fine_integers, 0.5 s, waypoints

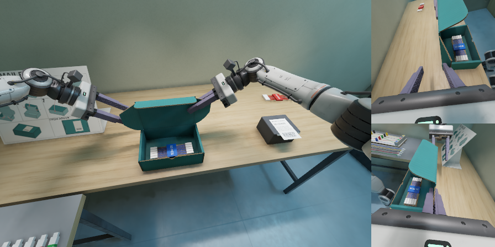R 589 -10 945, -11 81 -57, 99 16 3, 2. L 572 248 925, 27 -65 -70, -95 -28 -11, 64. Base. Head 1 46. Camera 150 2 1315, 70 1 -72, 2 -100 0
58869,-1004,94460,-14831,-17638,-8096,246,57232,24776,92522,20476,-15966,9437,6402,0,0,0,187,8006

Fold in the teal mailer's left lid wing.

58981,-962,94421,-15076,-17539,-8154,0,55049,21124,92344,20458,-15985,9437,6441,29,9,2,207,7990
